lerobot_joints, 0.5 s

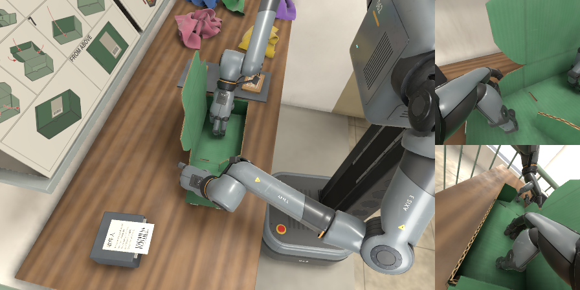R joints 66 55 -104 110 61 -17 5, 460 -41 18, 1 1 -100, 23 97 1, 54, tips 17 9 123, 26 79 124, 6 80 124, -13 40 65. L joints -1 36 -24 106 46 -39 22, 522 162 18, 0 -51 -86, -99 15 -8, 32, tips 17 -13 110, 27 -80 112, 6 -44 75, -13 -40 67. Torso joints 699. Base. Camera 424 581 808, 5 -56 -83, -99 -11 2
{"right_j1.pos": 66.2, "right_j2.pos": 54.5, "right_j3.pos": -104.0, "right_j4.pos": 110.2, "right_j5.pos": 60.8, "right_j6.pos": -17.0, "right_j7.pos": 4.6, "right_grip.pos": 56, "right_thumb_x.pos": 16.7, "right_thumb_y.pos": 9.4, "right_thumb_z.pos": 122.9, "right_index_x.pos": 26.5, "right_index_y.pos": 79.2, "right_index_z.pos": 124.3, "right_middle_x.pos": 5.6, "right_middle_y.pos": 80.1, "right_middle_z.pos": 124.2, "right_ring_x.pos": -13.1, "right_ring_y.pos": 40.3, "right_ring_z.pos": 64.9, "left_j1.pos": -1.5, "left_j2.pos": 36.0, "left_j3.pos": -24.3, "left_j4.pos": 105.8, "left_j5.pos": 45.9, "left_j6.pos": -39.2, "left_j7.pos": 22.1, "left_grip.pos": 34, "left_thumb_x.pos": 16.7, "left_thumb_y.pos": -13.0, "left_thumb_z.pos": 110.5, "left_index_x.pos": 26.9, "left_index_y.pos": -80.0, "left_index_z.pos": 111.8, "left_middle_x.pos": 5.6, "left_middle_y.pos": -43.8, "left_middle_z.pos": 74.9, "left_ring_x.pos": -13.1, "left_ring_y.pos": -40.4, "left_ring_z.pos": 66.9, "t1.pos": 698.6, "forward.pos": 0.0, "left.pos": 0.0, "turn_left.pos": 0.0}

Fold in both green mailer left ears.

{"right_j1.pos": 65.3, "right_j2.pos": 53.9, "right_j3.pos": -104.8, "right_j4.pos": 108.6, "right_j5.pos": 61.3, "right_j6.pos": -15.4, "right_j7.pos": 3.4, "right_grip.pos": 52, "right_thumb_x.pos": 16.6, "right_thumb_y.pos": 13.6, "right_thumb_z.pos": 123.7, "right_index_x.pos": 26.5, "right_index_y.pos": 79.0, "right_index_z.pos": 124.6, "right_middle_x.pos": 5.6, "right_middle_y.pos": 80.0, "right_middle_z.pos": 124.6, "right_ring_x.pos": -13.2, "right_ring_y.pos": 40.3, "right_ring_z.pos": 65.0, "left_j1.pos": -10.0, "left_j2.pos": 30.4, "left_j3.pos": -26.4, "left_j4.pos": 114.2, "left_j5.pos": 32.6, "left_j6.pos": -41.1, "left_j7.pos": 26.8, "left_grip.pos": 33, "left_thumb_x.pos": 16.7, "left_thumb_y.pos": -13.1, "left_thumb_z.pos": 110.6, "left_index_x.pos": 26.5, "left_index_y.pos": -79.8, "left_index_z.pos": 111.8, "left_middle_x.pos": 5.6, "left_middle_y.pos": -44.1, "left_middle_z.pos": 74.2, "left_ring_x.pos": -13.1, "left_ring_y.pos": -40.2, "left_ring_z.pos": 66.1, "t1.pos": 695.8, "forward.pos": 0.0, "left.pos": 0.0, "turn_left.pos": 0.0}
